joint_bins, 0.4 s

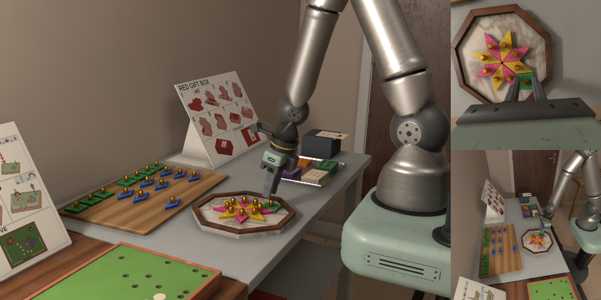R joints 13 22 5 145 -34 0 27, 386 -42 60, 23 0 -97, -2 -100 0, 26. Torso joints 508. Camera -93 1085 526, 46 -84 -28, -88 -48 1

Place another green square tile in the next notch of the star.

142 145 141 87 138 150 130 60 128
